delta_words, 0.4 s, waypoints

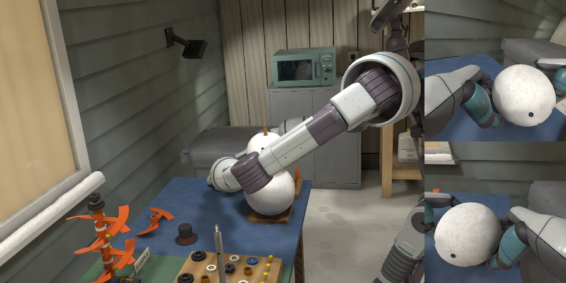R 39 911 2097, -21 87 -45, -89 3 46, 67, tips 20 14 153, 30 102 155, 6 101 154. L -28 910 1993, 42 78 48, 78 -3 -63, 67, tips 20 -14 153, 29 -102 154, 6 -101 154. Base. Camera 914, -3 32 95, 99 10 0

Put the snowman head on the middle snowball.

R left 2 up 23 near 1 ccw 1 close 2t502501500i500499500m500499500 L right 3 up 22 away 2 tipaway 0 close 1t502499500i500501501m500499500 B500500500
